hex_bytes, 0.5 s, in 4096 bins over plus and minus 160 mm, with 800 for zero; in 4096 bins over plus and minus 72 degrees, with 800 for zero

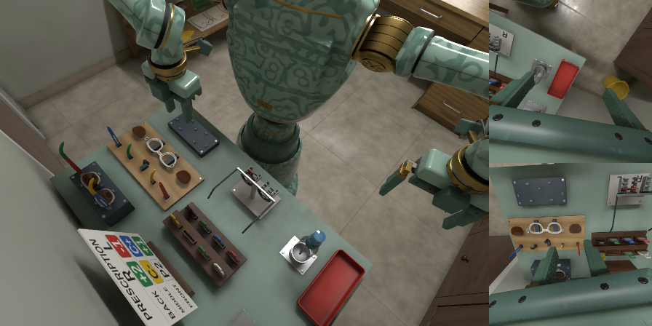R -120 481 411, 0 100 0, 83 0 -56, 42. L 348 449 182, 0 100 0, 85 0 -53, 110. Base. Camera 759, 5 86 50, 100 -6 0

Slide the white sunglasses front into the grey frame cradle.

77F537D657F57F98B69F0800800800800800800000800800800
